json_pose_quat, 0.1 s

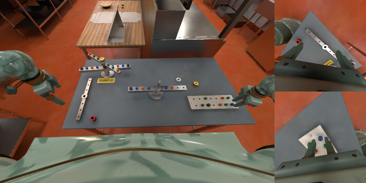R 338 -650 48, 0 -1 -100, -94 35 0, 30. L 354 394 187, 0 -2 -100, 87 50 0, 110. Base. Camera 102 -2 617, 51 -1 -86, -3 -100 0
{"right": {"position": [0.338, -0.650, 0.048], "rotation": [0.002, 0.571, -0.821, 0.003], "gripper": 0.030}, "left": {"position": [0.354, 0.394, 0.187], "rotation": [0.006, 0.500, 0.866, -0.005], "gripper": 0.110}, "base": [0.000, 0.000, 0.000]}

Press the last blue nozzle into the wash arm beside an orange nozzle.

{"right": {"position": [0.338, -0.649, 0.035]}}
